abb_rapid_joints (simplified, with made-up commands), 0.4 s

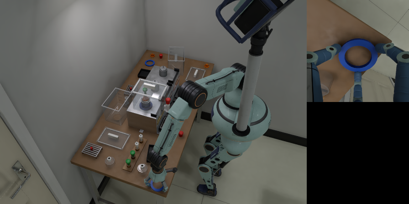R joints -61 67 77 -8 34 -23, 264 517 735, 0 0 -100, 0 100 0, 76, tips 0 -46 146, 41 23 146, -40 23 146. Torso joints 308. Base. Camera 19 1149 2078, 26 -64 -72, -93 -36 -2
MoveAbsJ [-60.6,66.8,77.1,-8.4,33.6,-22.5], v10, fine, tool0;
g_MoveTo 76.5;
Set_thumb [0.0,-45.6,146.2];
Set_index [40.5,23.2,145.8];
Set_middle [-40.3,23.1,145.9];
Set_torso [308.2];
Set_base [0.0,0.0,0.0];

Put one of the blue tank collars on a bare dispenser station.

MoveAbsJ [-59.2,54.9,87.9,-8.3,34.6,-24.0], v300, fine, tool0;
g_MoveTo 61.9;
Set_thumb [0.0,-39.9,145.5];
Set_index [32.3,18.6,145.1];
Set_middle [-32.9,19.3,145.2];
Set_base [-0.2,0.0,0.0];
